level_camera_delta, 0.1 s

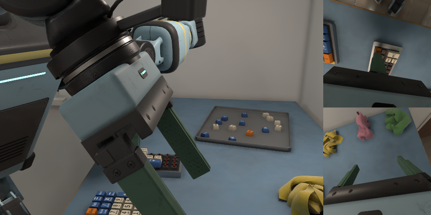R 26 153 261, 56 83 -9, -15 -1 -99, 110. L -57 314 713, 0 100 0, 11 0 99, 0. Base. Camera 363, 0 28 96, 100 -1 0

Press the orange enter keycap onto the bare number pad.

R500500500 L500500500500500500501 B500500500
